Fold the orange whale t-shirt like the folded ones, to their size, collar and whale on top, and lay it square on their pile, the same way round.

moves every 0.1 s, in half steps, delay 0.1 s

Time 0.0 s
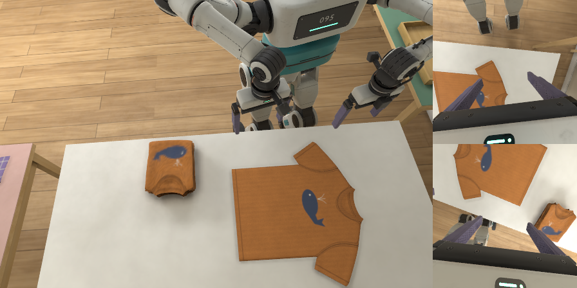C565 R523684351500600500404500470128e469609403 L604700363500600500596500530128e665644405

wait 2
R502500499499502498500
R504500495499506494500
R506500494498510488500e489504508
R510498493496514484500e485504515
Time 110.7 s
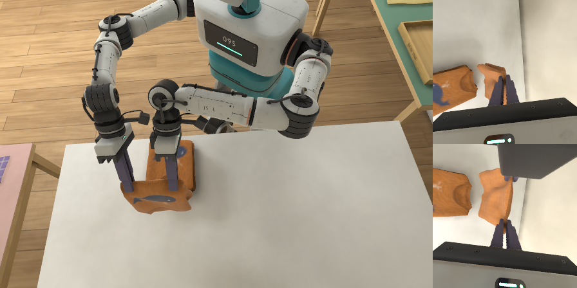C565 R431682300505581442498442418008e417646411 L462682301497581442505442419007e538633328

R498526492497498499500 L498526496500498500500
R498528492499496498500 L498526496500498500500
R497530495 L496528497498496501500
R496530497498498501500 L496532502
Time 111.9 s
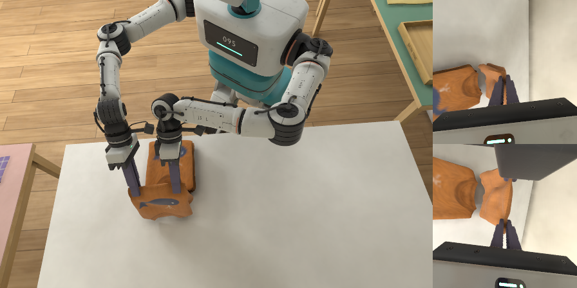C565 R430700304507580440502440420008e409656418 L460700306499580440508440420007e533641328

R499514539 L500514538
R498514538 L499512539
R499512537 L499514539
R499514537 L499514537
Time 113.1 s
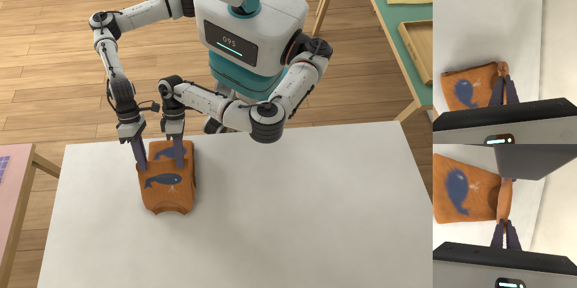C565 R429712328508579439501439421008e396662439 L460712330500580439508440421007e523646332

R499522532498500501500 L499522532e481492515
R499520532 L499522532e480488518
R499522532 L499520532e480492518
R498522530 L499520532499500498500
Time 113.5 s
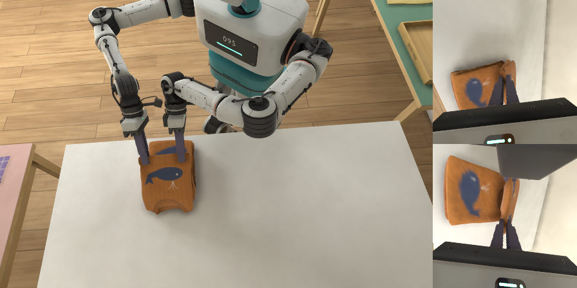C565 R428718336508579439502438421008e394663446 L459718338500579438508439421007e518645336

R498520530 L499520532
R499520532499500498500 L500520530
R500520530 L499518528498500501500
R499518528 L499518528
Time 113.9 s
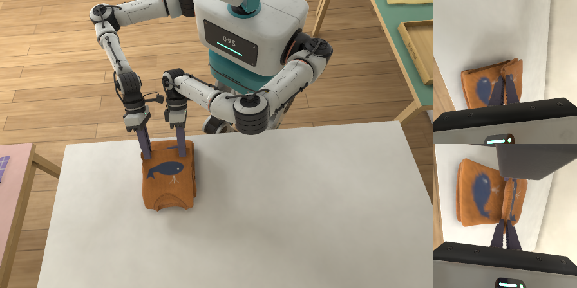C565 R428722343508578438501438422008e392666453 L459722345500578437508438422007e514647339

R499518528498500501500 L500518530
R498518526 L499518528
R500516525 L500518525497500499500
R500516525 L501516522
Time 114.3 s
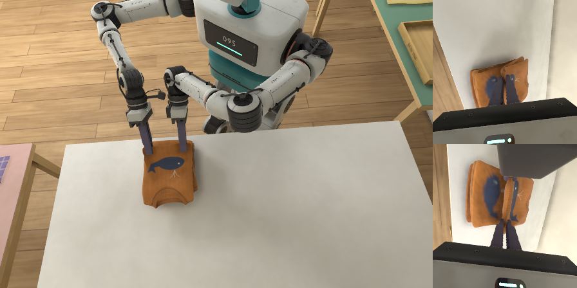C565 R428725348508578437501437422008e392667458 L459725350500578437508437423007e510650342

R499516523 L499514523
R500514521497500499500 L498514522
R499512519 L500514521
R499512519 L501512518498502501500
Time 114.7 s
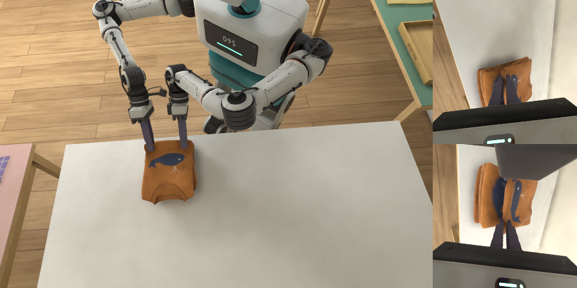C565 R428728353508577436501436423008e391669464 L459729355500577436508437423007e507653345

R501512518 L501510518
R500510516 L500510516
hold
R501502502
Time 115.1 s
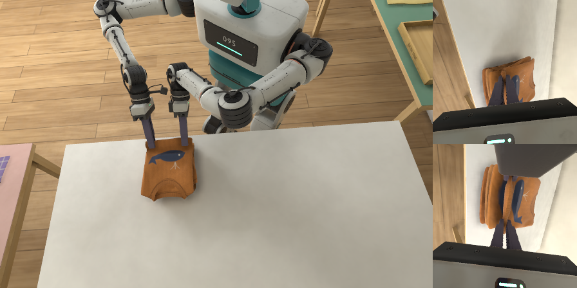C565 R428730356508577436501436423008e391670467 L459731358499577436508436424007e505654347

hold
hold
R498502505498502501500 L500502504499500498500
R498504508 L499504507
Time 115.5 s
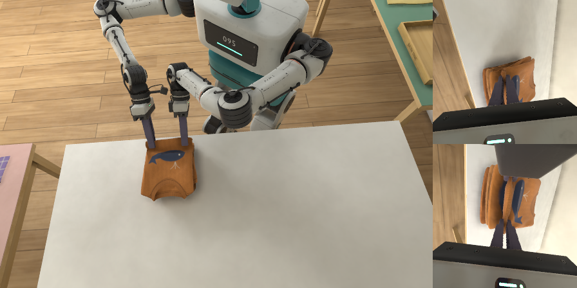C565 R428731357507576436501436424008e391670467 L459731358500577436508436424007e505654347

R499506510500502500500 L499504507499502498500
R500506509 L501504506
R500504509500502500500 L501506506500502500500
R499504510500504500500 L499504507
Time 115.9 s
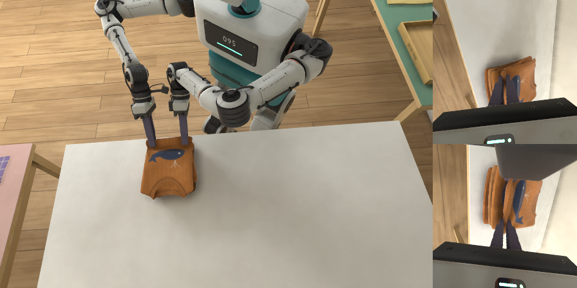C565 R428732358507576436500436423008e391670469 L459732359499576435507436424008e504655348

R499504510 L500504509500502500500
R499504507500502500500 L499504507500504500500
R498502505 L500504504
R499502503
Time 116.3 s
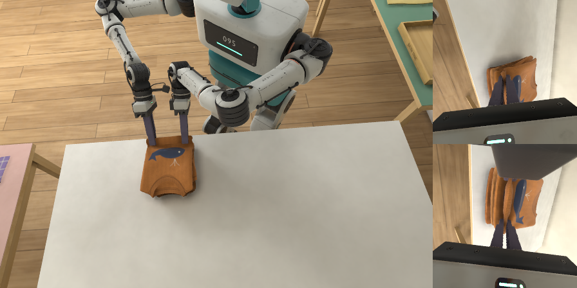C565 R428732360505576435499435424008e391671470 L458732361498576435505435424008e503655349

hold
hold
R500496496502500499518 L500496496503500501518
R501494493502500499520 L498492492503500501521
R501494493 L499494494
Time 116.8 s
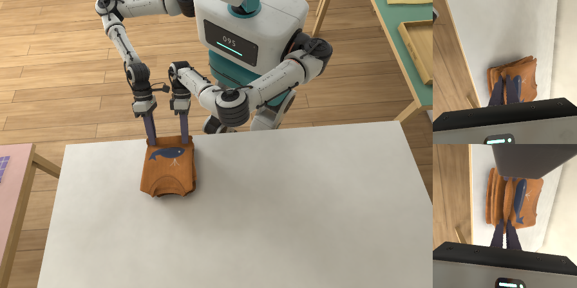C565 R428732359506577436499436423008e391670469 L458732360498577436505436423007e504655348

R499496498500500500521
R499496503 L501496502
R501494506500500500503 L500494504
R501490511503500501500 L499492512503500501500
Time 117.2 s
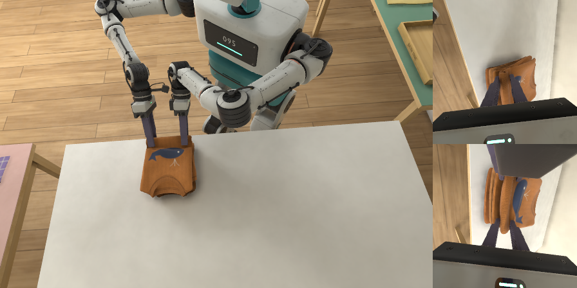C565 R428731359506577436499436423030e391670470 L458731360498577436505436423029e504654348

R499490514504500500500 L500490516504500500500
R498488517504500500500 L500488516504500500500
R500488521504500500500 L499488519504500500503
R501486518506500499503 L499486519507500501500e499490503
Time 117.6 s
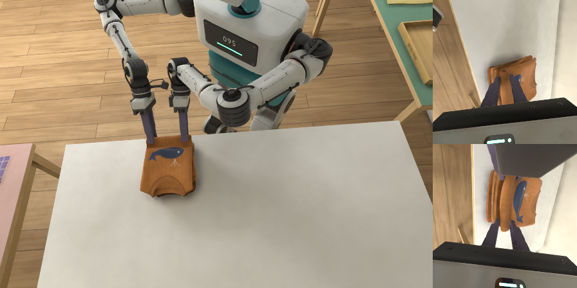C565 R427728363506579439499439421030e391668472 L458728364498579439505439421029e504654348

R500486516507500501504 L500486516507500501505e504484498
R500484513510498501500 L500484513509500500500e505482497
R500482513512498501500 L500482513511500499503e510478493
R499480512515500499500 L499480512513500500500
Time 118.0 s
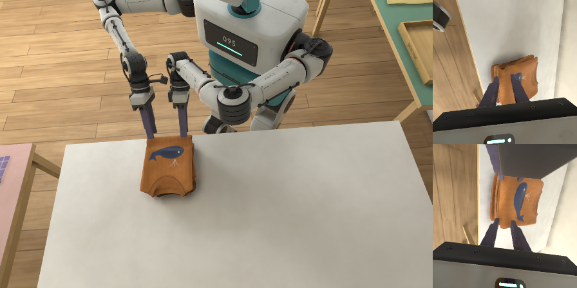C565 R427725366506582443499443418034e391665472 L458725367497582444505444418036e505650348

R499478512518500499504 L499478512516500500500
R500476509516498500500 L500476509518502499500
R501474506516498500503 L499474507516502500505
R501474502516500500500 L499474503514500501500
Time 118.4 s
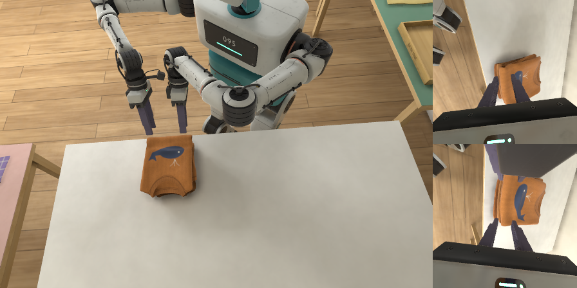C565 R427719369506589455500455411041e391661467 L458719370497589455505455411041e509648344

R499472498514500501504e501476468 L499472498514500501504
R499472494513500500500e503474467 L499472494513500500500
R500470491512500501504e504474466 L501472493513500500504
R501470490512500501500 L501470488512500501500
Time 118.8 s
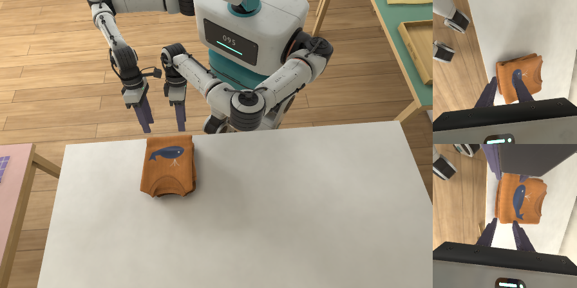C565 R427713368506593465500465406049e391656459 L458713369496594465505465406049e514646339

R501466486513498500505 L501466486512500501504
R500466484513498500500 L500466484512502501500
R499466480512500501505 L500466479512502501506
R499464478510500501500 L501464477511500499500
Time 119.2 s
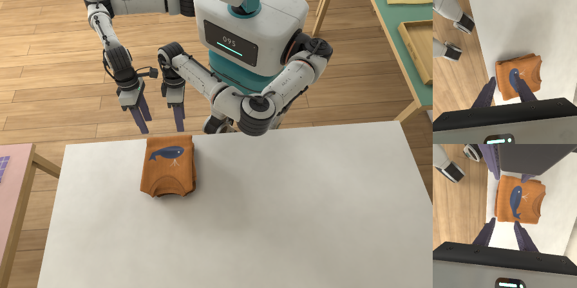C565 R427707365506596473501473404059e393651450 L458706366495596473504473404059e519645335

R500464475512500501505 L500462475511500499505
R501462472512500501500 L501462472511500499500e527476488
R502460470510500501506 L501460468509500500506e531464490
R502458465510500501500 L500458466510500501500e529470491
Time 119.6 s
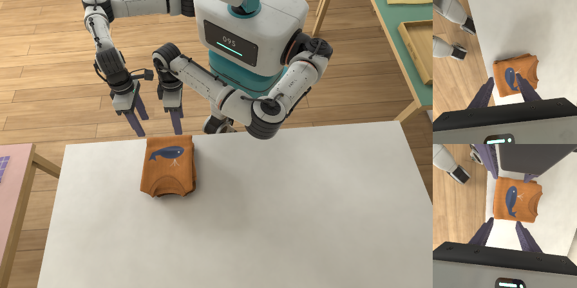C565 R428698359506598482501482402070e398646439 L458698360496598481504481402070e525640333

R502460465507500501500 L501462468509500500500
R501476477504500500500 L501476477
hold
L498498501500500500500
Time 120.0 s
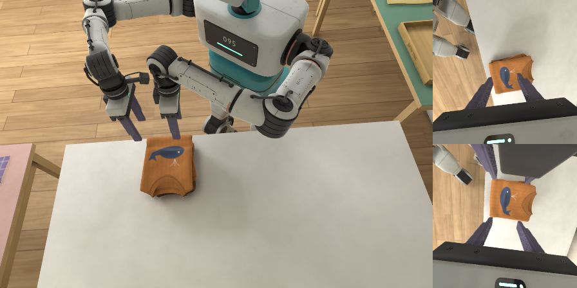C565 R428691353506599487501487401070e402642432 L459691354496599486504486401070e528638332

hold
R500500500
hold
hold
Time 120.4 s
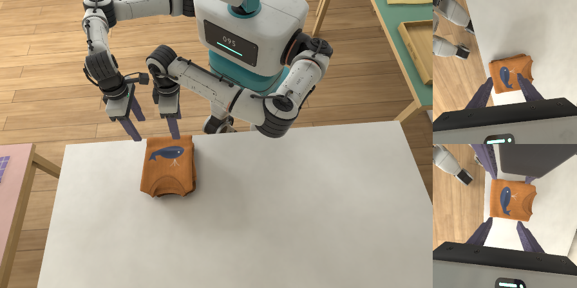C565 R428692353506599487501486401070e402642432 L459691354496599486504486401070e528638332

hold
hold
hold
hold
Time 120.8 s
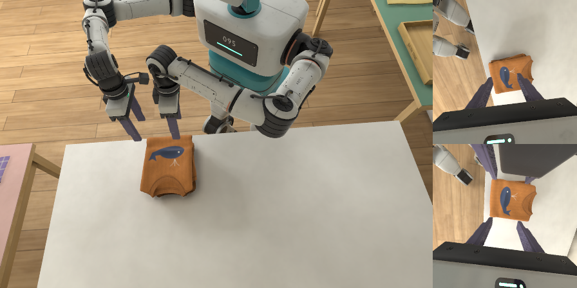C565 R428691353506599486501486401070e402642432 L459691354496599486504486401070e528638332

hold
hold
hold
hold
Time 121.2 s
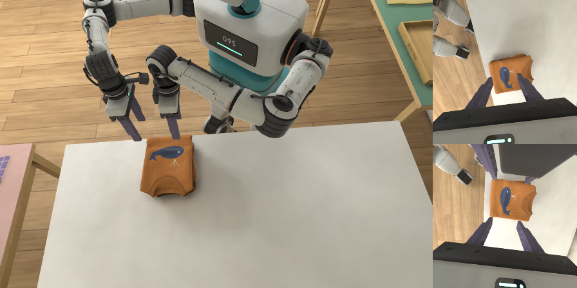C565 R428691353506599486501486401070e402642432 L459691354496599486504486401070e528638332

done
